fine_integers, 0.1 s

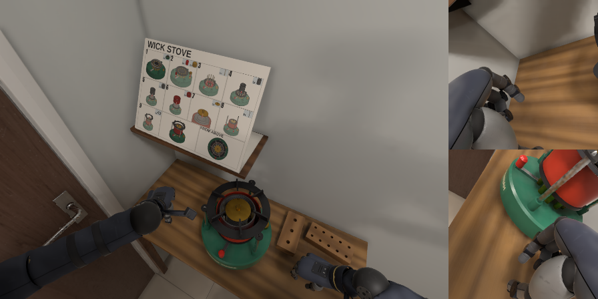R 334 -192 112, 0 0 -100, 45 89 0, 13, tips 15 27 125, 15 67 126, 6 43 74, -10 40 66, -21 40 59. L 446 251 218, 9 5 -99, -97 -20 -10, 42, tips 15 -7 124, 16 -86 125, 6 -43 74, -10 -40 65, -22 -38 59. Base. Camera 129 14 869, 68 12 -72, 18 -98 0
33382,-19186,11250,7303,30551,0,1255,1523,2738,12474,1487,6659,12572,633,4328,7405,-1015,4047,6607,-2118,3953,5903,44648,25070,21799,-23641,19196,-644,4237,1474,-728,12428,1552,-8591,12538,616,-4339,7377,-1011,-3978,6549,-2163,-3846,5916,0,0,0

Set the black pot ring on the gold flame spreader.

33395,-19202,11246,7303,30553,-5,1269,1539,2693,12473,1520,6708,12566,639,4374,7348,-1017,4045,6612,-2160,3963,5827,45297,29452,20288,-23652,19171,-672,4220,1471,-758,12428,1552,-8534,12536,618,-4340,7388,-1014,-3982,6567,-2137,-3847,5916,-7,-8,-2
